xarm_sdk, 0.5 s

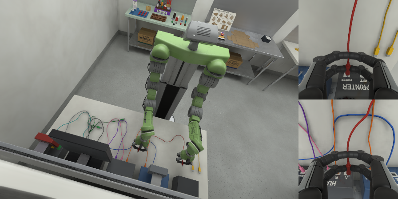R 589 -163 86, 15 -9 -98, 4 100 -9, 0, tips 19 -6 129, 18 5 130, -18 10 129, -18 -10 129. L 594 171 77, 14 1 -99, -3 100 1, 0, tips 18 5 129, 18 -4 129, -18 -11 129, -18 10 129. Base. Camera 892 -160 1124, -59 -3 -81, -23 96 14
right.set_servo_cartesian([588.9, -163.5, 86.1, -174.9, 8.7, 178.5])
right.set_gripper_position(0)
right.move_thumb(18.8, -5.5, 129.3)
right.move_index(18.4, 4.7, 130.3)
right.move_middle(-18.4, 10.4, 128.8)
right.move_ring(-18.4, -10.1, 128.9)
left.set_servo_cartesian([594.4, 171.3, 76.9, 179.6, 7.9, -178.4])
left.set_gripper_position(0)
left.move_thumb(18.0, 5.2, 129.0)
left.move_index(18.4, -3.8, 129.2)
left.move_middle(-18.4, -10.8, 128.6)
left.move_ring(-18.4, 10.0, 128.6)
base.move(0.0, 0.0, 0.0)

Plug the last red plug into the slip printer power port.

right.set_servo_cartesian([642.9, -182.5, 34.1, -173.9, -0.3, 179.2])
right.move_thumb(18.8, 15.0, 110.8)
right.move_index(18.4, -26.6, 98.7)
right.move_middle(-18.4, -20.7, 102.0)
right.move_ring(-18.4, 21.1, 101.6)
left.set_servo_cartesian([644.3, 166.8, 34.4, 179.9, 0.9, -178.8])
left.move_thumb(18.4, -15.6, 111.7)
left.move_index(18.4, 26.8, 99.4)
left.move_middle(-18.4, 20.2, 102.8)
left.move_ring(-18.4, -21.9, 101.6)
base.move(0.0, -0.2, 0.0)
